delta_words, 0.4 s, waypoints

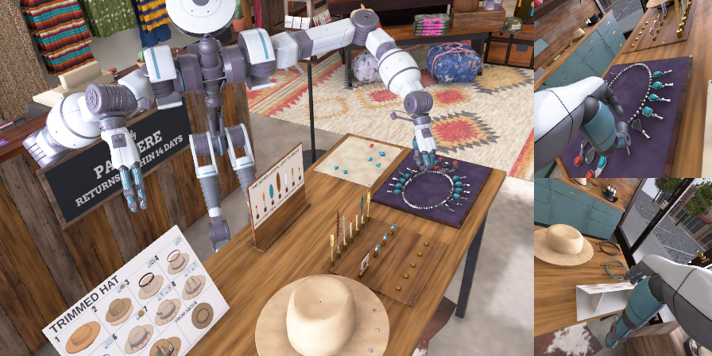R -418 680 1001, 0 100 0, 27 0 -96, 119, tips 21 -14 152, 30 130 154, 6 130 155. L 506 1026 1496, 0 100 1, -19 -1 98, 5, tips 24 -40 133, 26 -77 136, 9 -54 93. Base. Camera 1067, -6 56 83, 100 10 0

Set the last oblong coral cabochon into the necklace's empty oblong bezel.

R up 1 tipaway 0t500500500 L left 73 up 1 away 142 ccw 29 open 1t500499500i500501500m500500500 B500500500
